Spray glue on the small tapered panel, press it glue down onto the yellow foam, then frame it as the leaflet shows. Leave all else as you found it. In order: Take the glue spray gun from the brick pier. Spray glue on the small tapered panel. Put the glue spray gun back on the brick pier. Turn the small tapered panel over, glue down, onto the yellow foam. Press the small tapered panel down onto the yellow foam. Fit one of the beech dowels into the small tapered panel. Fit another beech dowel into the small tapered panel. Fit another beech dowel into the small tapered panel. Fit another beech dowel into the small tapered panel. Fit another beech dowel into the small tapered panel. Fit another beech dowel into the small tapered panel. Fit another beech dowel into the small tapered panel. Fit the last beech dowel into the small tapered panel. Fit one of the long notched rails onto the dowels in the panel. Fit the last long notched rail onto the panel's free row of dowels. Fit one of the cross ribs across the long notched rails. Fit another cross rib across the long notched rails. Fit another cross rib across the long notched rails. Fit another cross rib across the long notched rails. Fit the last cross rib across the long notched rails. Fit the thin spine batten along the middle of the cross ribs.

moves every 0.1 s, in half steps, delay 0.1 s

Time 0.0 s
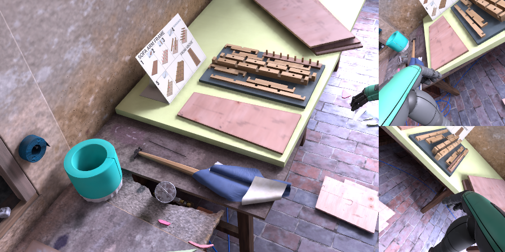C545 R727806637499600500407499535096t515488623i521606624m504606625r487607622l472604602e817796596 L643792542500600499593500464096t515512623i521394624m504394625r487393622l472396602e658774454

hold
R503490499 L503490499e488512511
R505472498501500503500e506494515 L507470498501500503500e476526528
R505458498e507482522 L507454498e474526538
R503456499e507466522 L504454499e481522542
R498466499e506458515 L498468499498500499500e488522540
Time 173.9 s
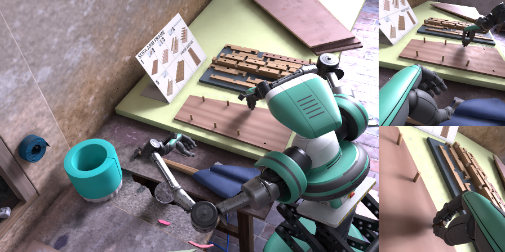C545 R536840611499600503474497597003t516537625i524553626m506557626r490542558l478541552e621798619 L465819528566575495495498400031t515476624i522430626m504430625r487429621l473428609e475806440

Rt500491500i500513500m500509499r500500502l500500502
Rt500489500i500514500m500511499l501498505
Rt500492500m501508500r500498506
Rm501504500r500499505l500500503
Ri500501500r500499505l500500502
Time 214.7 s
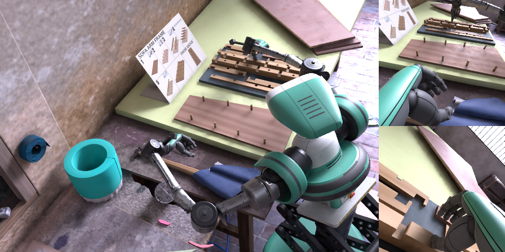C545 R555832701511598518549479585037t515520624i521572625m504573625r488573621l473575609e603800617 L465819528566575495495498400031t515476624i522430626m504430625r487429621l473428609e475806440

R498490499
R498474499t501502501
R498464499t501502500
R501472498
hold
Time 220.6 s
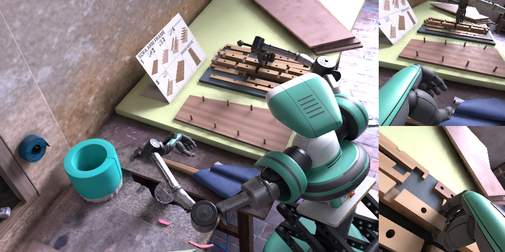C545 R560834687501600499549501587021t516530624i521568626m504565625r487568621l473564609e617800619 L465819528566575495495498400031t515476624i522430626m504430625r487429621l473428609e475805440

R481442464i499485495
R465466437e490484499
R454486419e490492499
R452492412499500497500e482498498
R451494409e476492496
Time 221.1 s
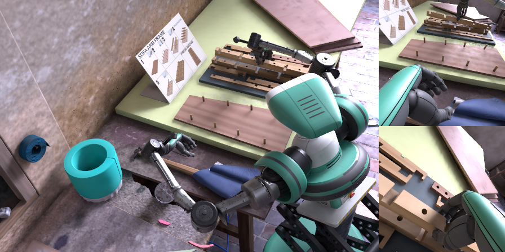C545 R552825674501600499550500587021t513530624i522567625m504566625r487571622l473562609e614797619 L465819528566575495495498400031t515476624i522430626m504430625r487429621l473428609e475806440

R451496409e472482495
R450496411t506525490i499487496r501493498e469466491
R448496410498502499500t507525490m501498499e467456486
R451496409e463452483
R451494409499502497500e457454479
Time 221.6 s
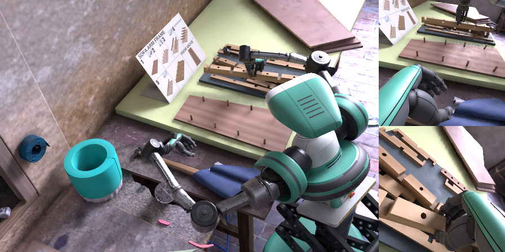C545 R539824650502600499550500587019t514531624i522568625m504562624r488572621l473562609e607789616 L465818528566575495495498400031t515476624i522430626m504430625r487429621l473428609e475806440

R452496412t502523491i499483495m500498499r500495499e453456476
R450494413e450462472
R450496411e445464468
R451496409498500499500e444468466
R451496409e443468457
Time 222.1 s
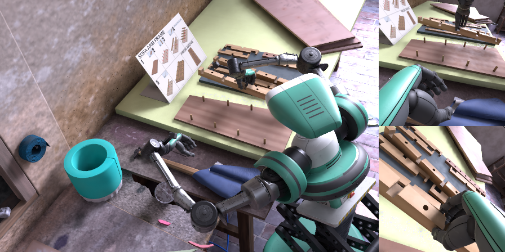C545 R526824627504600499550499586018t518532623i522570626m504562624r488569621l473562609e594779608 L465818528566575495495498400031t515476624i522430626m504430625r487429621l473428609e475806440

R452496412499500497500t499522492i499481495e443464451
R452494412e443452438
R450496411e442460434
R450490411500502500500e442472434
R452498412m500501500e441496439
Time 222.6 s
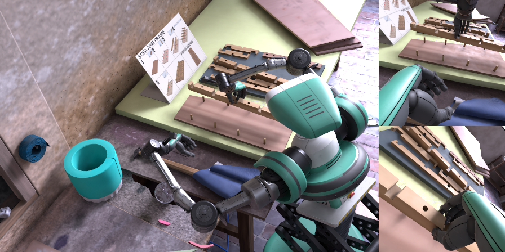C545 R512824604505600498551499586018t517532624i522569626m504561623r488570621l473562609e578770593 L465818528566575495495498400031t515476624i522430626m504430625r487429621l473428609e475806440

R450496411498500499500e440514446
R452500414e440522446
R463506430e455516453
R475518451500500500500e466518465
R488512475e482512483
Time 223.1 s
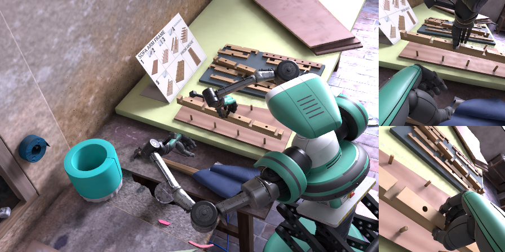C545 R500825583506600498551499586018t517532624i522569626m504561623r488570621l473562609e566774580 L465819528566575495495498400031t515476624i522430626m504430625r487429621l473428609e475806440

R497504490e493506496
Re500498500
R502498501
Rt499522491i498481494m501501501r500495499
R501502498499500496500
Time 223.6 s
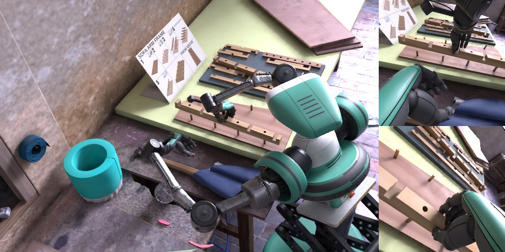C545 R499826581506600498551499586018t517532624i522569626m504561624r488570621l473562609e565774580 L465818528566575495495498400031t515476624i522430626m504430625r487429621l473428609e475805440

R499506497501500492500e489502482
R499510496501500490500e485502476
R499508496501500490500e487502476
R501504498e491500484
Re496496492
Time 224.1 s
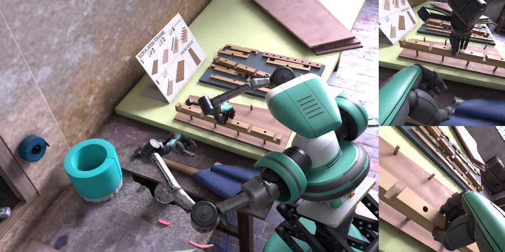C545 R499829580513599498551495586018t516532624i521569626m504562624r488570622l473562609e562775575 L465818528566575495495498400031t515476624i522430626m504430625r487429621l473428609e475806440

hold
R501496498
hold
R499498497501502498500t499522492r501494498
R499496497501504496500e494502485
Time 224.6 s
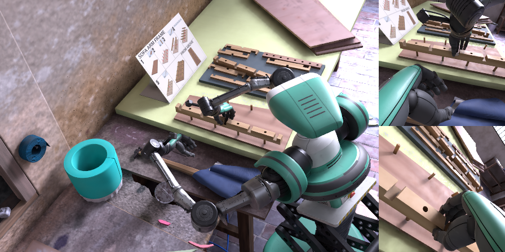C545 R499829580513599498551495586018t516532624i521569626m504562624r488570622l473562609e562775575 L465819528566575495495498400031t515476624i522430626m504430625r487429621l473428609e475805440

Re494498485
hold
hold
hold
hold
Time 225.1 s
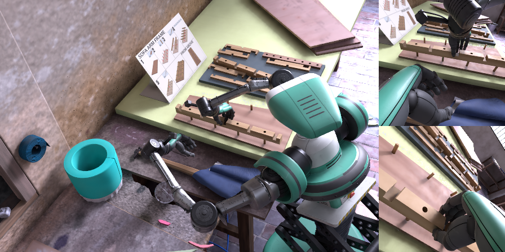C545 R499829580514599498553494585018t516532624i521569626m504562624r488570621l473562609e561775573 L465818528566575495495498400031t515476624i522430626m504430625r487429621l473428609e475806440

hold
R501498503
R501498503498502499500
hold
hold
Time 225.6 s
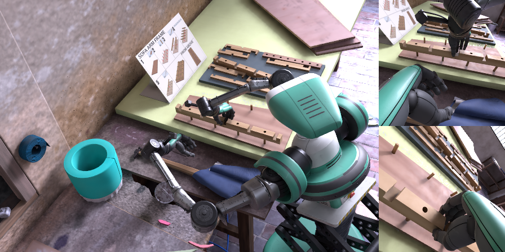C545 R499829581515599497553495584018t516532624i521569626m504562624r488570621l473562609e561775573 L465819528566575495495498400031t515476624i522430626m504430625r487429621l473428609e475806440

hold
hold
R500496500501500504500
R500496500502500507500
R503496499
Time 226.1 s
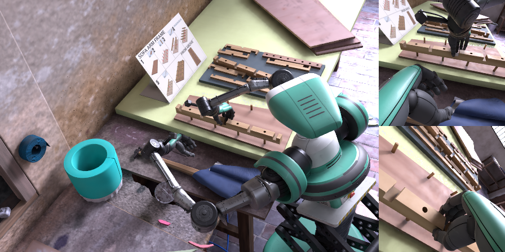C545 R499829581513599497553495584018t516532624i521569626m504562624r488570621l473562609e562774574 L465819528566575495495498400031t515476624i522430626m504430625r487429621l473428609e475806440

R503496499
Rm501502501
hold
hold
hold
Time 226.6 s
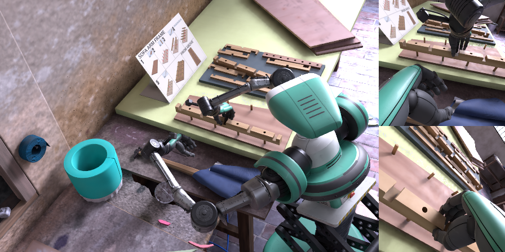C545 R499829580511599498553495584019t516532624i521569626m504562624r488571621l473562609e562774574 L465819528566575495495498400031t515476624i522430626m504430625r487429621l473428609e475806440

R500496500500502500500
hold
hold
R503498499
hold
